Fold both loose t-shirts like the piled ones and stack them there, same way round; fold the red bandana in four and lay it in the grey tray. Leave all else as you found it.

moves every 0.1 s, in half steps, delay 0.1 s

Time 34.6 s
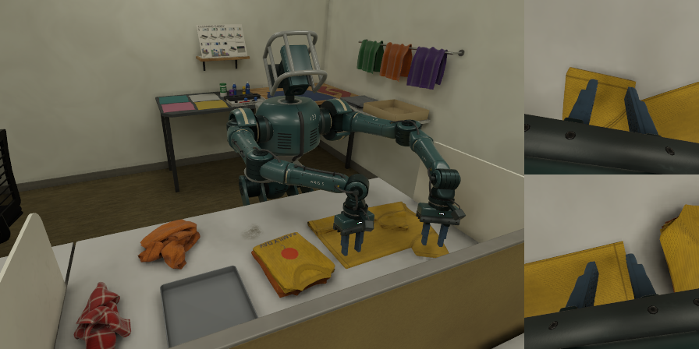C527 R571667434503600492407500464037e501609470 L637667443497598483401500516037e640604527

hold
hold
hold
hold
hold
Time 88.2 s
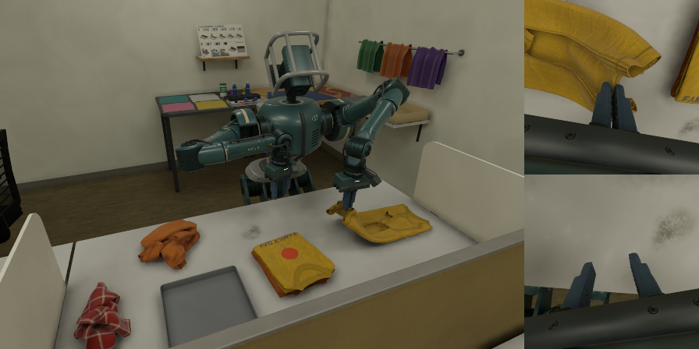C527 R518651494500600500424500435045e447603474 L572648468496600498406496465004e617565525

L545466517499500503500
L545468517501500502500
L548472518501500502500
L550476519499500503500
L551482521
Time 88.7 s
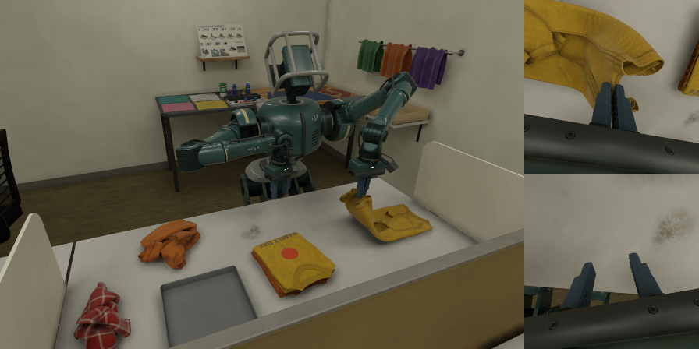C527 R518651494500600500424500435045e447603474 L585638473494600498406494465004e627562535

L550484519501500502500
R500500500 L550488519501500502500e545516532
L553492520499500503500
L553498520
L553500520501500502500
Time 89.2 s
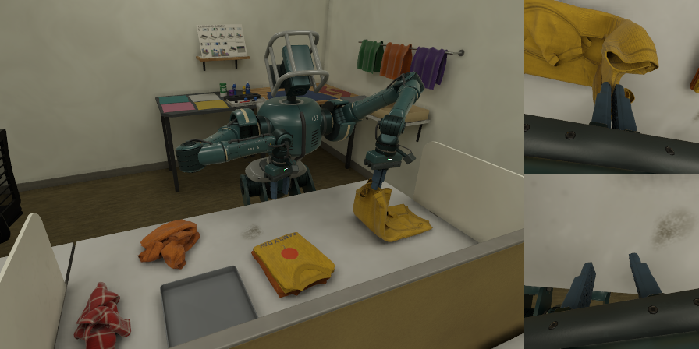C527 R519651494500600500424500435045e447603474 L599634478492600497407491465004e639564544

L553506520501500502500e539524533
L553510520499500503500e543534533
L551514521e539532533
L548516520
L548520518499500503500e529530531
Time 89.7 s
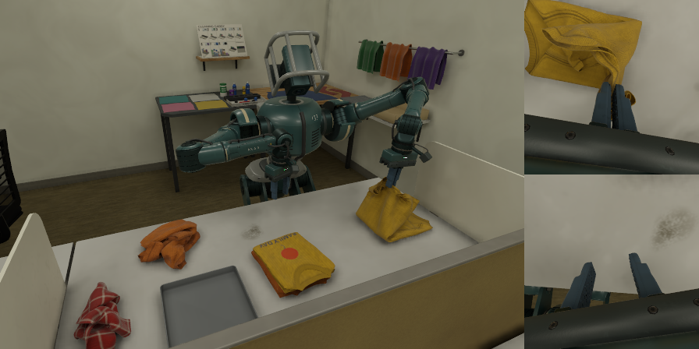C527 R519651494500600500424500435045e447603474 L613636484490599497407489465004e649570553

L547524516e533542529
L545528517
L542532516501500502500
L538534516499500503500
L537538514499500503500
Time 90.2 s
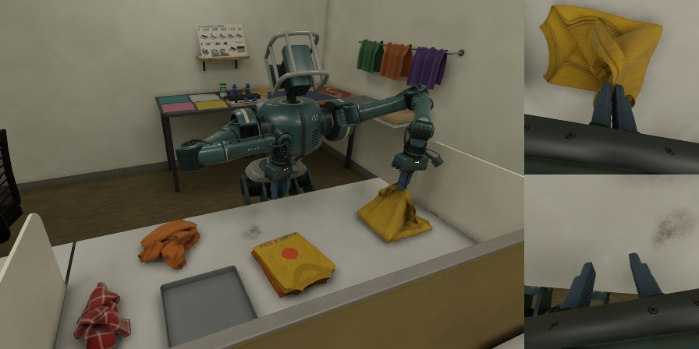C527 R519651494500600500424500435045e447603474 L624642488489599496407488465004e656579561

L534540513e519540518
L532544512499500503500
L527546512
L524548509
L520548506498500501500
